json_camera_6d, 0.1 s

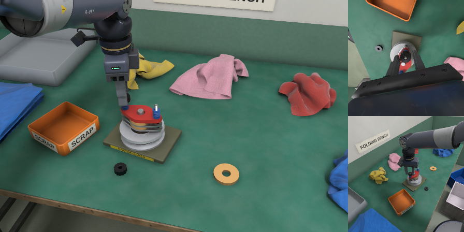R -120 -50 732, 1 77 64, -8 -63 77, 36. Camera 559, 0 -77 -64
{"arm": {"position": [-0.120, -0.050, 0.732], "rotation": [-0.997, 0.060, -0.055, -0.081, -0.633, 0.770], "gripper": 0.036}}

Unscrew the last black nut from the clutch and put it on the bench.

{"arm": {"position": [-0.121, -0.049, 0.732], "rotation": [-0.904, -0.263, 0.338, 0.428, -0.581, 0.692], "gripper": 0.036}}
